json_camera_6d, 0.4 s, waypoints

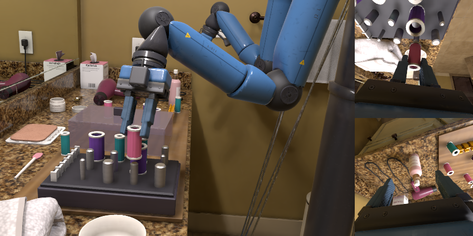R 71 -236 1478, -44 84 32, -16 28 -95, 94. L -81 24 682, -17 96 -21, 97 12 -23, 29. Base. Camera 399, 6 -95 -29
{"right": {"position": [0.071, -0.236, 1.478], "rotation": [0.886, 0.464, -0.007, -0.156, 0.283, -0.946], "gripper": 0.094}, "left": {"position": [-0.081, 0.024, 0.682], "rotation": [0.191, 0.245, 0.951, 0.966, 0.122, -0.226], "gripper": 0.029}, "base": [0.000, 0.000, 0.000]}

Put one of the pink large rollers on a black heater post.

{"right": {"position": [0.071, -0.236, 1.479], "rotation": [0.886, 0.464, -0.007, -0.156, 0.283, -0.946], "gripper": 0.094}, "left": {"position": [-0.083, 0.053, 0.692], "rotation": [0.191, 0.234, 0.953, 0.966, 0.126, -0.224], "gripper": 0.021}, "base": [0.000, 0.000, 0.000]}
